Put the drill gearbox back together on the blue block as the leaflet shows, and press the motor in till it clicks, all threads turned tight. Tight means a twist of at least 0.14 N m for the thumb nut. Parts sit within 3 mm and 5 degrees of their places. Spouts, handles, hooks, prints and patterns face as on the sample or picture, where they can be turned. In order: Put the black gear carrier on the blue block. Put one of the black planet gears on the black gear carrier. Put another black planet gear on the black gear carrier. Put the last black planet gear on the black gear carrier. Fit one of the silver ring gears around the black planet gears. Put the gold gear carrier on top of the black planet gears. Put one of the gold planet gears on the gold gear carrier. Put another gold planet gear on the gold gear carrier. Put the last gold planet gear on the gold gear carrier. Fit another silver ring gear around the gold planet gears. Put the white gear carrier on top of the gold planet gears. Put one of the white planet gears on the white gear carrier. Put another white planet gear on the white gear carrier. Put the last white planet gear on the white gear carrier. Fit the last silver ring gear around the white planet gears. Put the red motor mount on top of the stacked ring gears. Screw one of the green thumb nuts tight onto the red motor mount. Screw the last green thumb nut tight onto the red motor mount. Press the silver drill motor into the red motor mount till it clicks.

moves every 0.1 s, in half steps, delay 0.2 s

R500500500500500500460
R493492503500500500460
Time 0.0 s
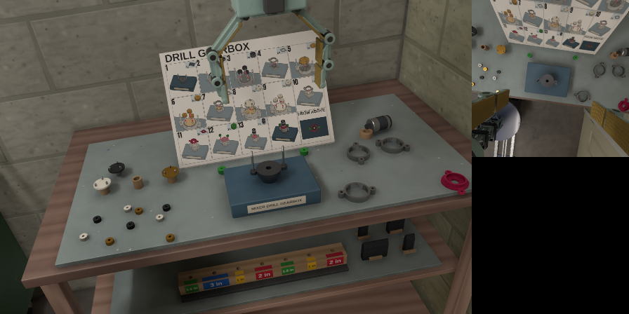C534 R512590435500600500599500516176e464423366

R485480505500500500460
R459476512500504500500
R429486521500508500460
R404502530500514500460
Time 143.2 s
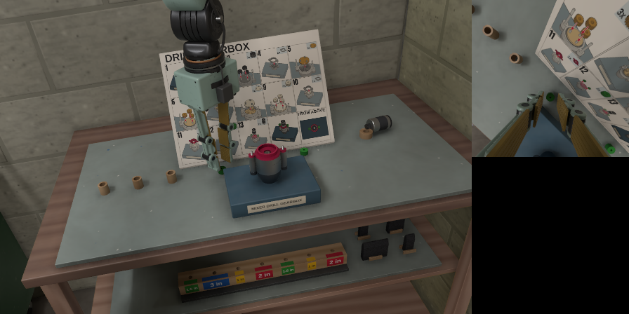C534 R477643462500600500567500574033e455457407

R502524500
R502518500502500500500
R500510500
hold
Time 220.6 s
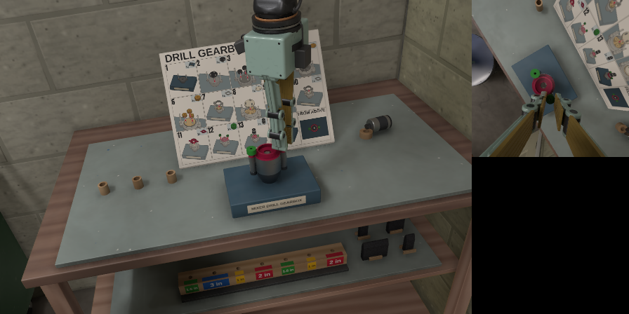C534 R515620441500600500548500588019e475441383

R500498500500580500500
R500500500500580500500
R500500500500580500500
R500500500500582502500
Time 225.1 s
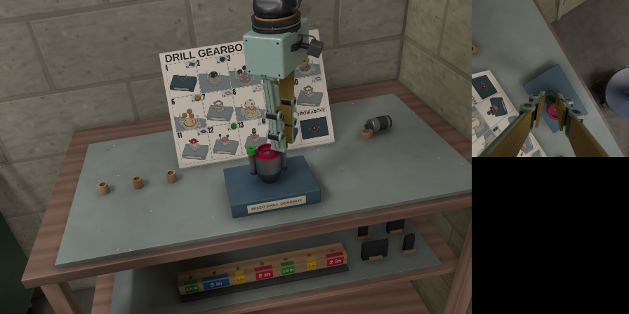C534 R515620441500600500457500410026e475441383

R500500500500418500500
R500500500500418500500
R500500500500418500500
R500500500500418500500
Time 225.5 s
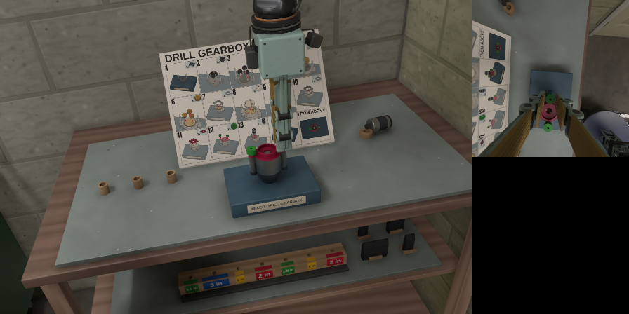C534 R515620441500600500517500402026e475441383

R500500502500416500500
R500500500500416500500
R500500500500418500500
R500500500500418500500
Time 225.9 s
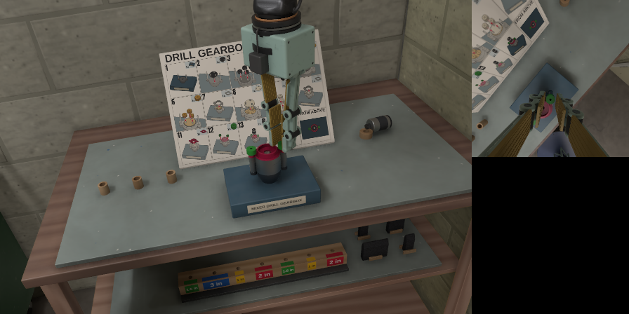C534 R515620441500600500572500430026e475441383

R500500500500418500500
R500500500500418500500
R500500500500418500500
R500500500500418500500
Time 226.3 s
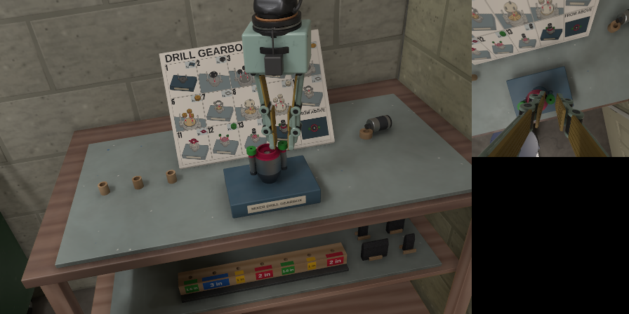C534 R515620441500600500599500485026e475441383

R500500500500418500500
R500500500500418500500
R500500500500418500500
R500500500500418498500
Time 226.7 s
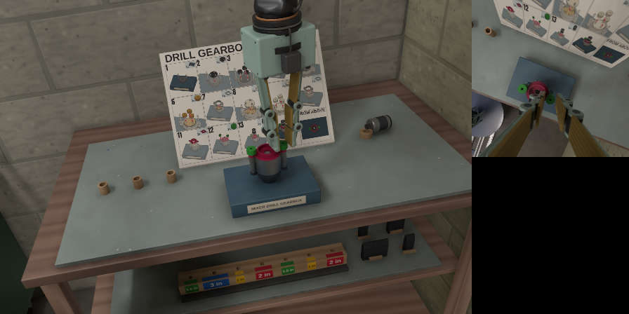C534 R515620442500600500589500546026e475441383

R500500500500418498500
R500500500500418500500
R500500500500418500500
R500500500500436500486
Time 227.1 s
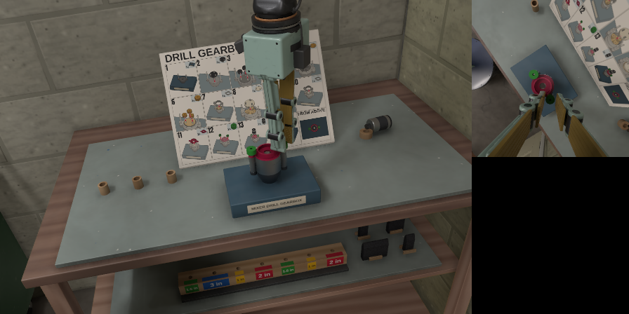C534 R515620441500600500546500589026e475441383

R500500500500468500500
hold
hold
R500500500
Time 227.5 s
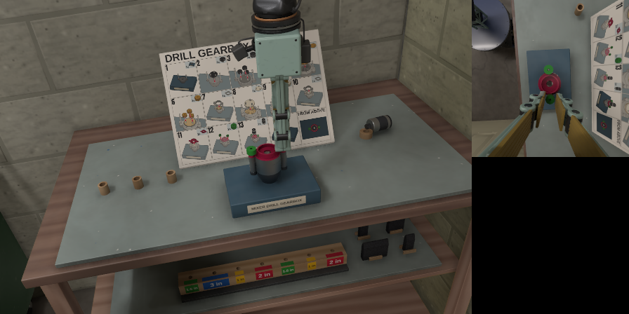C534 R515620441500600500502500600021e475441383

hold
R500500500500520500500
R500500500500552500500
R500500500500574500500
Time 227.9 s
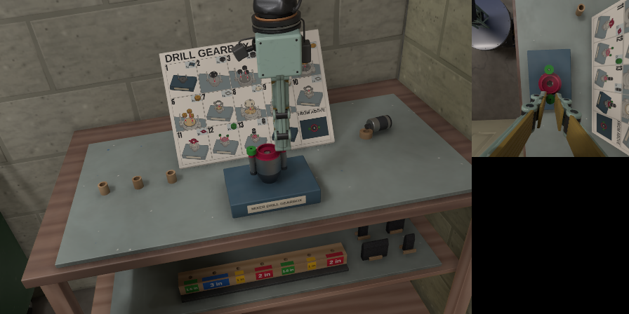C534 R515620441500600500502500600020e475441383

R500500500500582500500
R500500500500582500500
R500500500500580500500
R500500500500580500500
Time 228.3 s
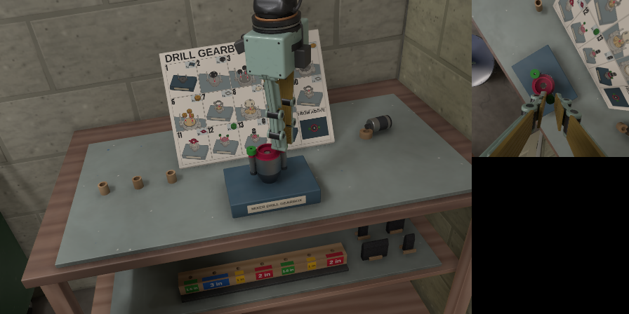C534 R515620441500600500549500587020e475441383

R500500500500582500500
R500500500500582500500
R500500500500582500500
R500500500500582500500
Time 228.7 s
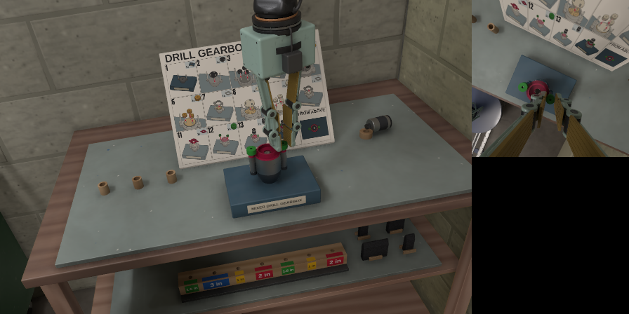C534 R515620441500600500590500544020e475441383

R500500500500582500500
R500500500500580500500
R500500500500582500500
R500500500500582500500
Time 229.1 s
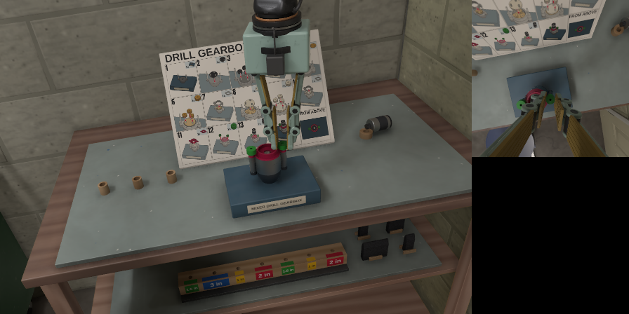C534 R515620441500600500599500483020e475441383

R500500500500582500500
R500500500500580500500
R500500500500582500500
R500500500500582500500
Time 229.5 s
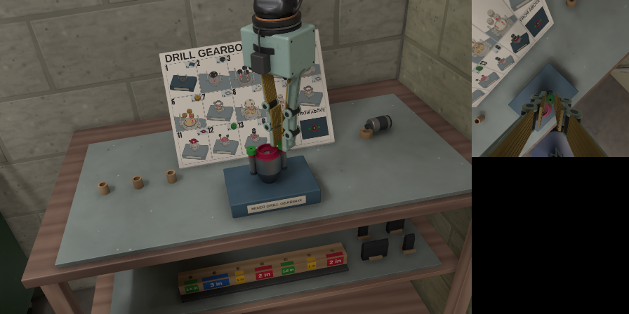C534 R515620441500600500571500430020e475441383

R500500500500582500500
R500500500500582500500
R500500500500582500500
R500500500500582500500
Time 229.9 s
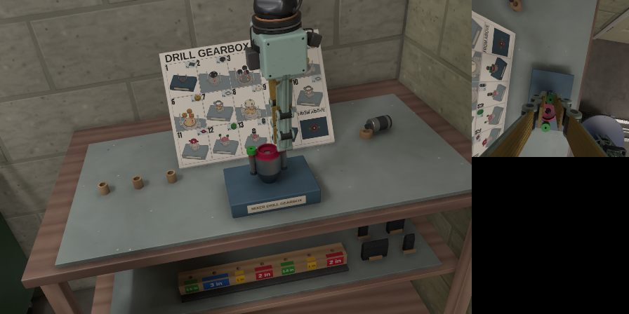C534 R515620441500600500510500401020e475441383

R500500502500584500500
R500500500500584500500
R500500500500582500490
R500500500502582500500
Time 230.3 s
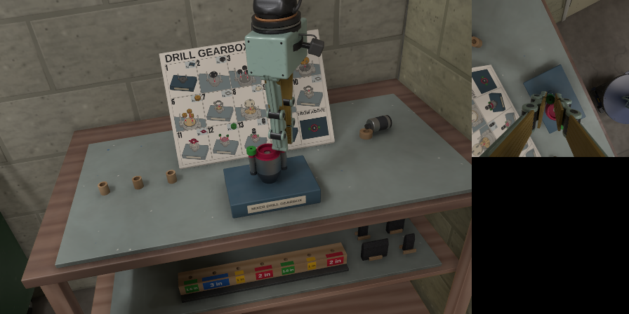C534 R515620441500600500451500413020e475441383

R500500500502582500500
R500500500500580500500
R500500502500554500500
R500500502500522500500
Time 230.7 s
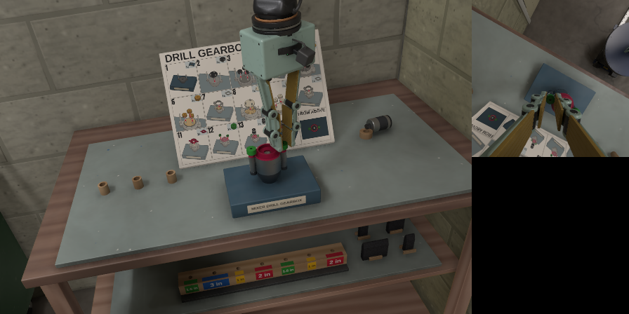C534 R515620441500600501410500456019e475441383

hold
hold
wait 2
R500500500500536500500
R500500500500566500500
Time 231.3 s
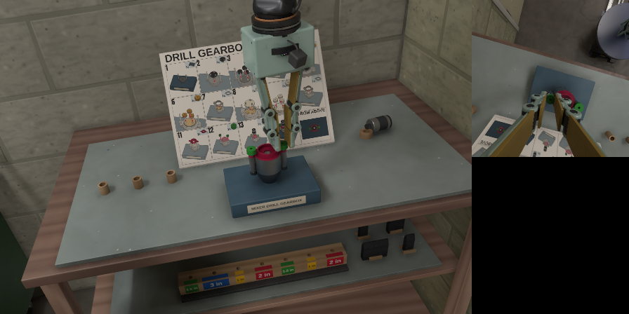C534 R515620441500600500404500471019e475441383

R500500500500556502500
R500500500
hold
hold
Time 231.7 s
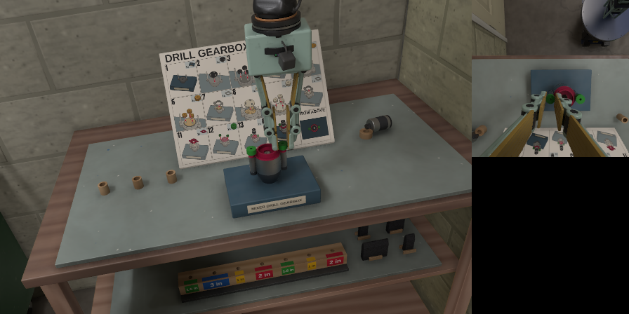C534 R515620441500600500400500499020e475441383

R500500500500502498510
R500500500500502498506
hold
hold
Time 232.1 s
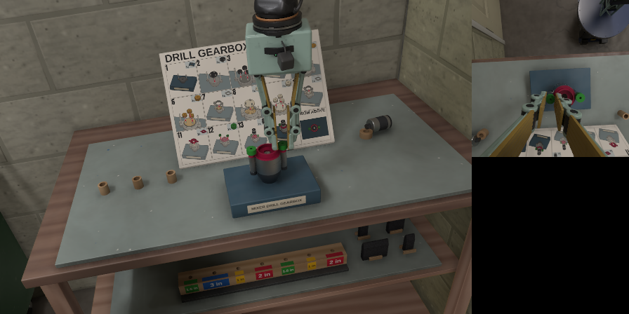C534 R515620441500600500400500503020e475441383

R500492500
R502476502
R513464509502498500500
R538464526502490502500
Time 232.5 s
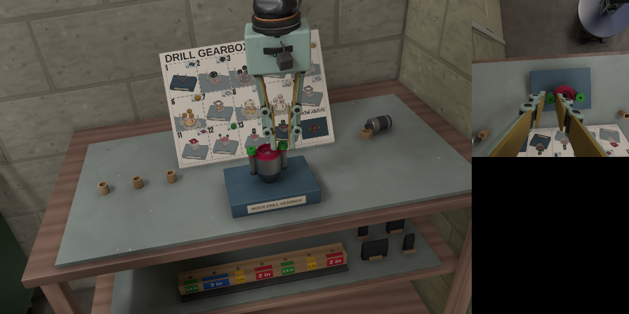C534 R515620441500600500400500504026e475441383

R561476540504476503525
R576492551508458502500
R581500554512444502500
R583506555514440501500
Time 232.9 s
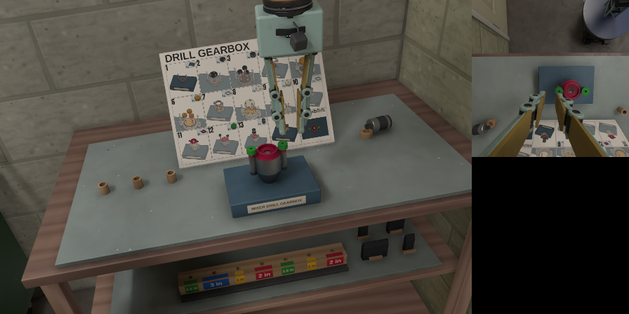C534 R521613445500600501400500499026e477440381

R581510554517438497500
R577510554517438495500
R581512554518438493500
R581514554520436494500
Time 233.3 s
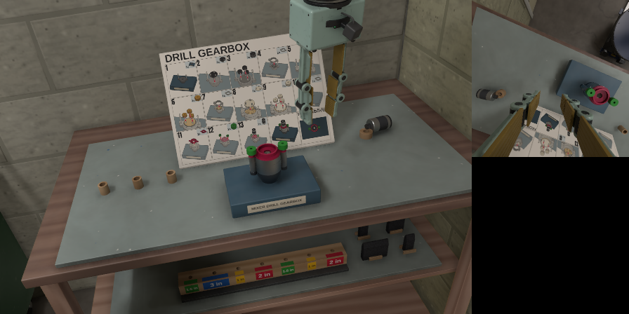C534 R537613457496600507409499459051e488450383

R581512554520436492500
R585512557522436490500
R584512559523434488500
R589514558523434486500
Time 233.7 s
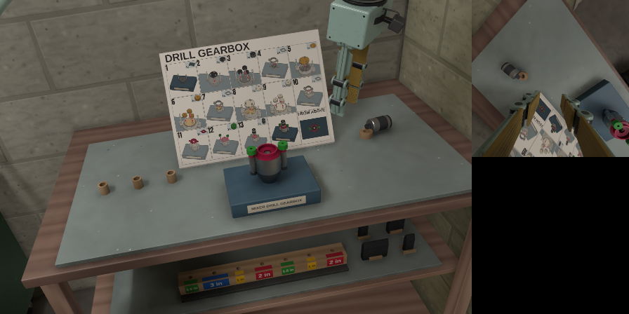C534 R556615470492598516442509419051e499462385

R588514560525434485500
R586524560525434485500
R585538557526438483500
R575554555523448484500
